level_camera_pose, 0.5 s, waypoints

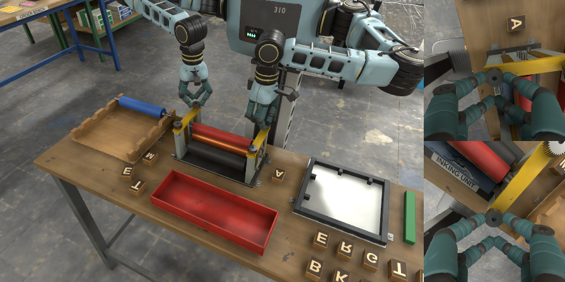R -59 506 752, 0 100 0, -98 0 -21, 19, tips 18 -18 131, 19 17 131, -19 5 127, -19 -6 127. L 136 506 641, 0 100 0, -58 0 -81, 19, tips 19 18 130, 19 -18 131, -19 -5 126, -19 6 127. Base. Camera 1469, -1 67 74, 100 1 0
R485627438500600500402500479019t500500500i500500500m500500500r500500500 L534627410500600500442500419019t500500500i500500500m500500500r500500500 B500500500

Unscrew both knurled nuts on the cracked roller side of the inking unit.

R482626434500600500492500400004t500515494i500472487m500488494r500512493 L534626405500600501561501421005t500484494i500525488m500512494r500489495
